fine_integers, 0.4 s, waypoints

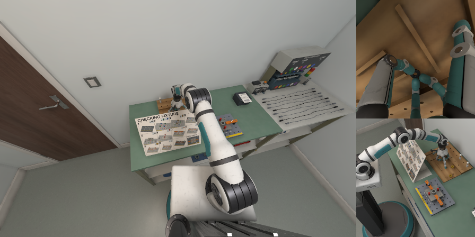R 719 198 8, 0 0 -100, 96 29 0, 17, tips 0 -17 132, 106 -34 135, 9 13 132, -10 14 132, -106 -34 135. Base. Camera 16 188 861, 59 0 -81, 0 -100 0
71852,19799,820,-18732,-25194,45,1741,0,-1696,13205,10609,-3436,13490,944,1313,13179,-983,1385,13194,-10627,-3437,13489,0,0,0

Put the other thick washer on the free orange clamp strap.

71465,18553,3924,-19311,-24823,12,278,0,-1426,13040,9828,-3173,14050,825,1173,13081,-847,1185,13056,-9949,-3274,13948,-2,3,0
